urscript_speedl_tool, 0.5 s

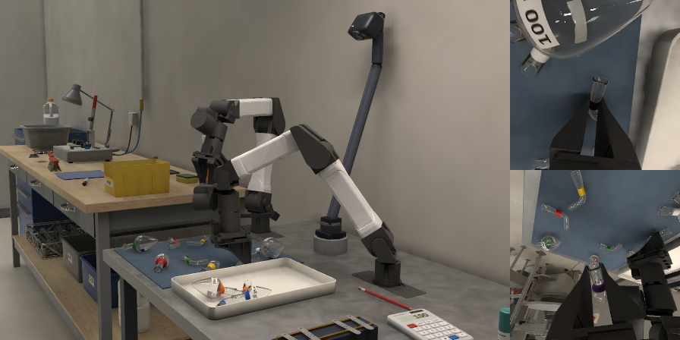R -143 301 1665, -23 89 -40, 95 12 -27, 18. L -16 466 1504, 5 100 1, 28 0 -96, 14. Camera 1331, 0 14 99, 100 -1 0

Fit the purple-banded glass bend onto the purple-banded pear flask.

speedl(in_tool([0.000, 0.000, 0.000, 0.00, 0.00, 0.00]), a=5) # right
rq_move(206) # right
speedl(in_tool([-0.014, -0.009, -0.048, 0.03, -0.05, 0.01]), a=5) # left
rq_move(225) # left
